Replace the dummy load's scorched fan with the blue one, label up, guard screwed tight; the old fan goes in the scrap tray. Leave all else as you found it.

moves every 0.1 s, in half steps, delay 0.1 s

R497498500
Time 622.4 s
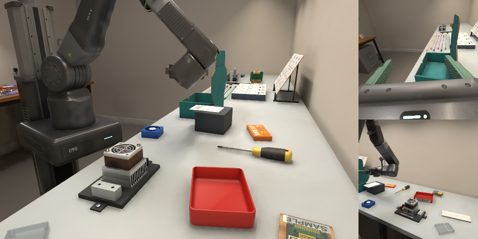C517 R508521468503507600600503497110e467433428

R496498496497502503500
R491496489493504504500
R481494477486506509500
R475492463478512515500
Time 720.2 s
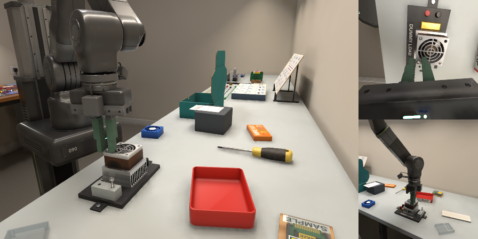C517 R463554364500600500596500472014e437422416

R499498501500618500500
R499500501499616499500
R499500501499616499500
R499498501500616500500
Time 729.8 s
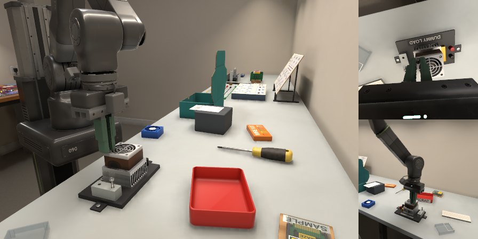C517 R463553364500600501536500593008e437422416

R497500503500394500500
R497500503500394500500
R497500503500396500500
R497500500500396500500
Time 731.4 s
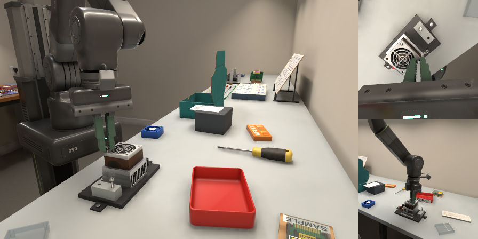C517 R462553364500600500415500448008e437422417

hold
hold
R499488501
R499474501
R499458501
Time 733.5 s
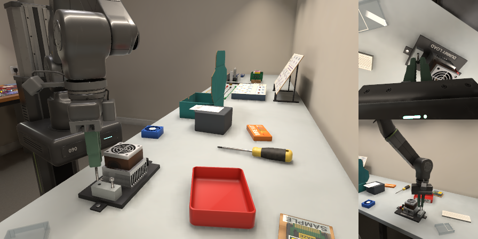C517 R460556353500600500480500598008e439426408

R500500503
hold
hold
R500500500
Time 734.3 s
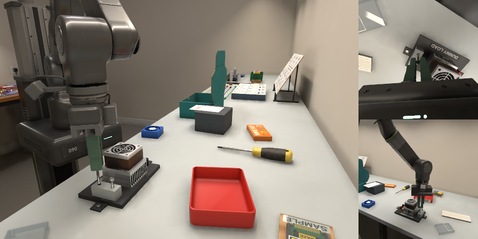C517 R461558353500600500481500598008e439426407

R500506503
hold
R499500501
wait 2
R499506501
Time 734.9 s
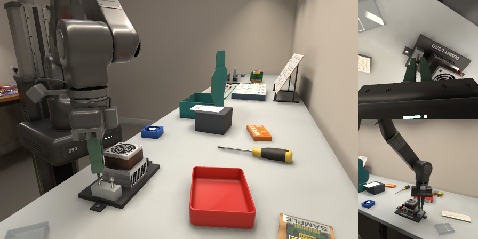C517 R461559353500600500481500598008e440427406

R499516501
R499520501
R499518501
R499510501
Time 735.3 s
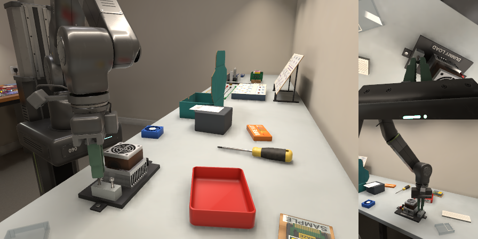C517 R461562353500600500481500598008e442428404

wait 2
R500500503500500500510
R500500503500500500508
hold
R499500501
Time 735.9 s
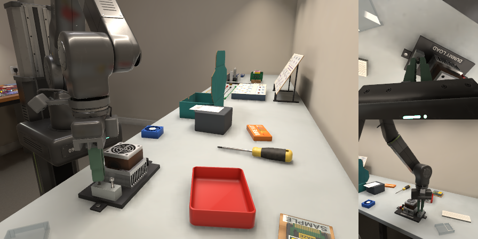C517 R461563353500600500481500598008e442429403

hold
hold
hold
hold
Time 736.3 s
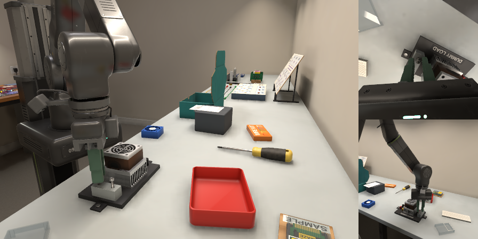C517 R461563353500600500481500598016e442429403

R499490501
R499482501500502500500
R500472503498516496500
R502464504497534492500
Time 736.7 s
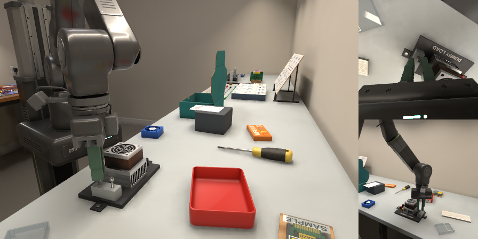C517 R461561353500600500481500598016e441428404

R503462506498556485500
R504466507499576480500
R504468507502588477500
R506468505505592474500
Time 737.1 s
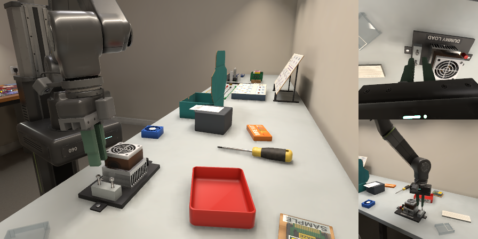C517 R462554354510599497522501597016e435424410

R506468505510592471500
R504468507515592470500
R504468507517590470500
R506470508522588468540
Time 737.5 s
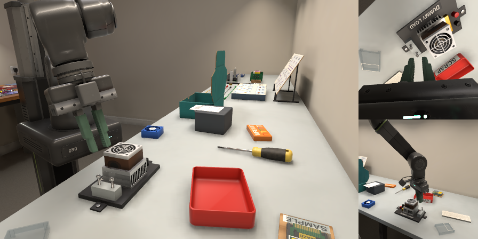C517 R463547355526596491579484559016e428419417

R508474512526588467540
R506480517529586466540
R505488524531584464540
R507494528535582462540
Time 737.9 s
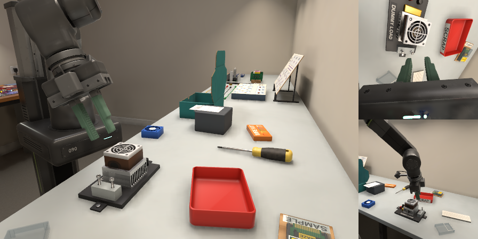C517 R464542357540591486592460502026e422417423

R507496528538580462524
R507498528541576462500
R505502527544574459500
R506508522548572457500
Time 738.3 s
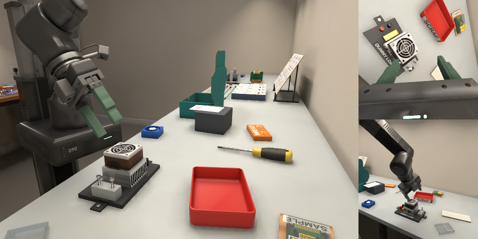C517 R466541362554582480558446439080e419415426

R506514520552570456500
R506518517552566456500
R505520513548556460500
R504520507543544466500
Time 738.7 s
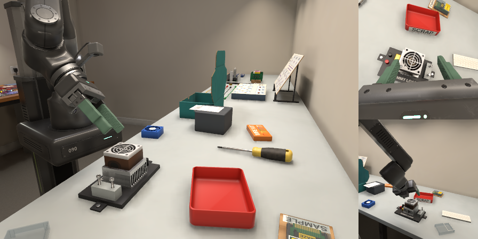C517 R467544367568569474491473404080e417417419

R503518506527528476500
R502514504515514487500
R500506506507506496500
R500502503501502499500
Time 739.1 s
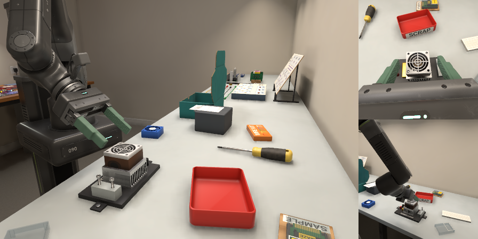C517 R468548368574562472465499406080e417420409

hold
hold
R506504500500500500492
R513510498
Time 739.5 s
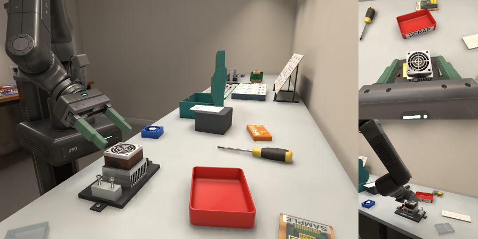C517 R468548369574561472464500407080e417421408

R520516494500498500500
R524522492
R518524495
R510522498
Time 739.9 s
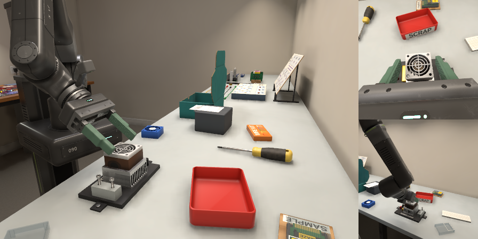C517 R471551367574561472465500406072e420424403

R506518500
R501512501
R499506501
hold
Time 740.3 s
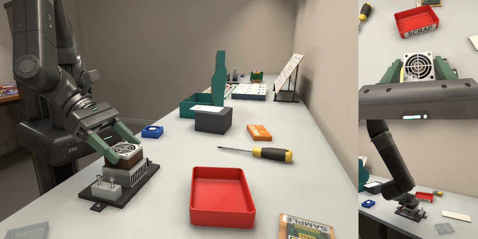C517 R473556367574561472465500406072e422427397

hold
R500498503500500500460
R500498503500500500460
R500498500500500500460
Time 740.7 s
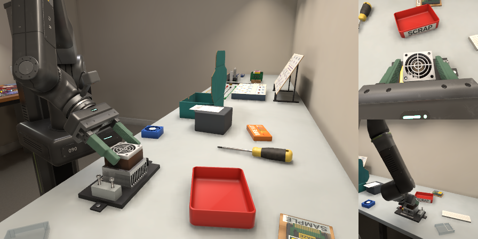C517 R473556367574561473465500406072e422427396

R500500500
R500500500500500500460
R499500501500500500490
R499500501499500501490
R501500501500500500490
hold
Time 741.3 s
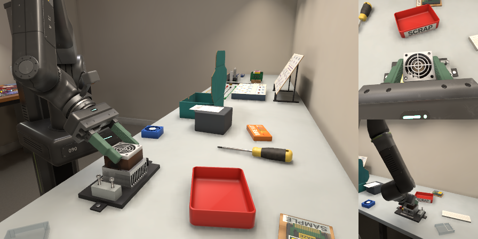C517 R473556367574562473465500406059e422427397

hold
R499500501
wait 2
R499496501
R500490500
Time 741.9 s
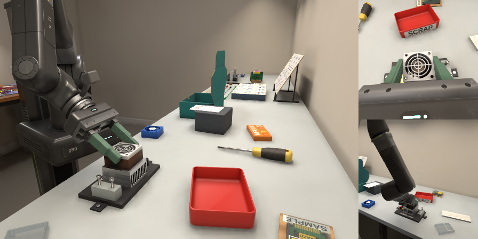C517 R473556367574561473466500406059e422427396

R501480501
R500472500
R501466501499500501500
R506464500499498501500
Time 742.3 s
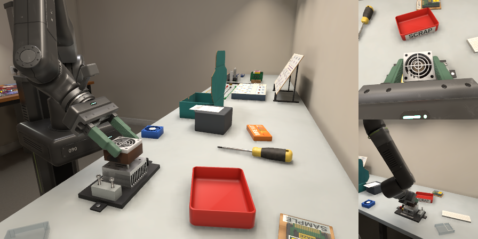C517 R473552367574562473465500406059e421424401

R522462494500492500500
R546462483500486497500
R571472473499478499500
R591482467499472499500
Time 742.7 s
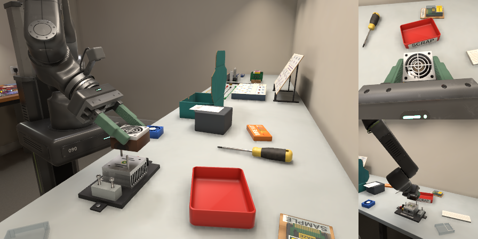C517 R480544364576562479473500404059e422421410

R603490460500470500500
R606498460500470500500
R601508463499470499500
R589520466499470499500
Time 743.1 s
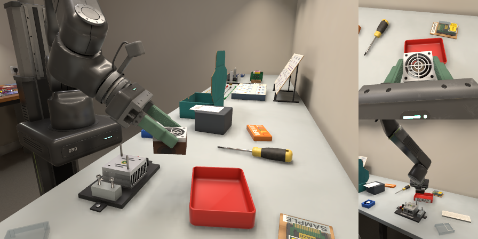C517 R503543355579562497496500400059e433426404

R571536473499474499500
R549548483500478500500
R527542492500484500500
R511528497499490499500
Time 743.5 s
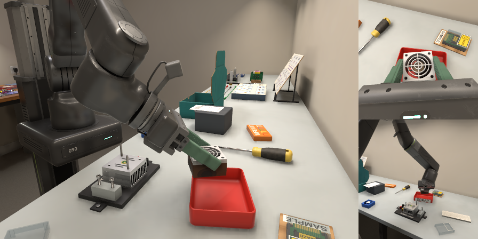C517 R517552350578562512515500401059e445437392

R501512501
R499502501
R499500501500500500500
hold
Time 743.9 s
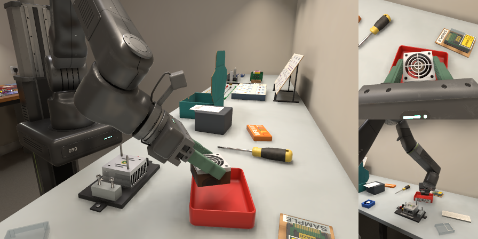C517 R518555349578561514518500402059e447440389

hold
R507502504
R517508505
R523518505501502501500
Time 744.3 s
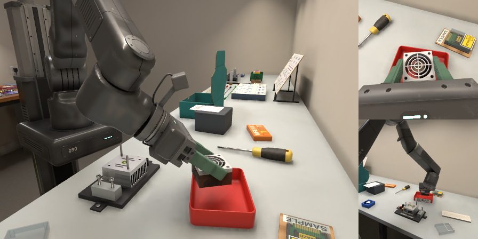C517 R519556349578561514518500402059e448441388

R521526506
R513534504
R503540503
R499534501
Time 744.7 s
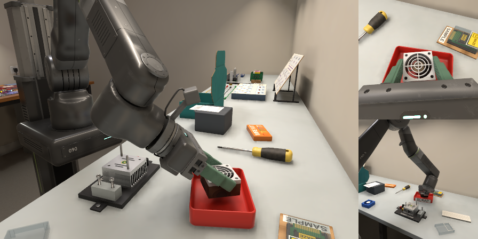C517 R523562350577562514517501402059e452445386

R499524501
R499514501
R499508501
R499502501
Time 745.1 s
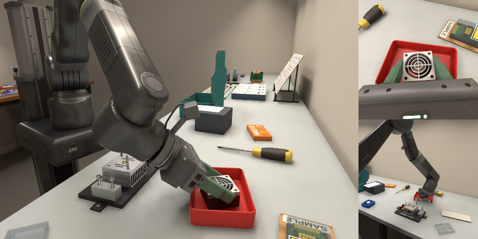C517 R523568350577562514517501401059e454449383

R499500501
hold
hold
R500500503500500500510
R500500503500500500508
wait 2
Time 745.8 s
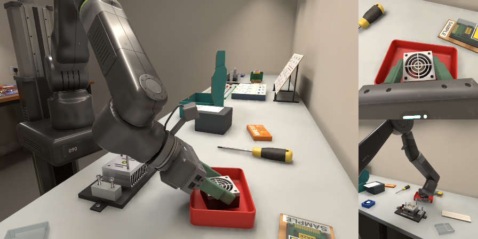C517 R523568350578561514517500401059e454449383

hold
hold
R499494501
R496488502
